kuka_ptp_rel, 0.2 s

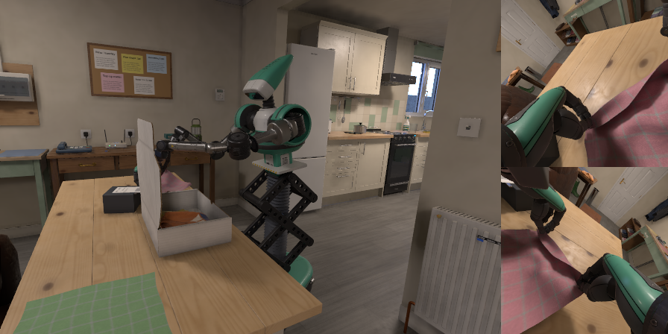R joints 40 34 -27 108 27 -85 36, 570 -195 875, 1 5 -100, 100 -5 1, 0, tips 15 47 123, 22 52 126, 2 48 125, -13 47 122, -28 49 109. L joints 80 6 -73 50 59 -52 14, 681 -43 841, -1 -4 -100, -87 50 -1, 0, tips 17 -39 123, 20 -52 125, 8 -49 125, -13 -47 121, -28 -49 109. Torso joints 219. Base. Camera 841 1266 1205, -47 -86 -21, -88 47 3

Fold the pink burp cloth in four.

R: PTP_REL {A1 1.12, A2 -0.26, A3 0.22, A4 0.47, A5 -0.14, A6 -1.93, A7 0.79}
L: PTP_REL {A1 0.74, A2 2.00, A3 0.48, A4 3.87, A5 -0.40, A6 -2.39, A7 2.13}
